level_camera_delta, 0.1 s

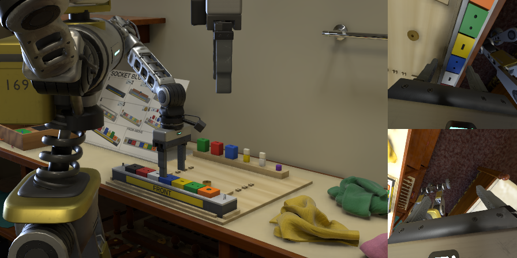R 41 132 834, 0 100 0, 0 0 -100, 110. L -61 496 1514, 0 100 0, -60 -1 -80, 68. Base. Camera 1361, 0 24 97, 100 0 0

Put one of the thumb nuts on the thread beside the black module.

R500500500 L520495515500471500469 B500500500
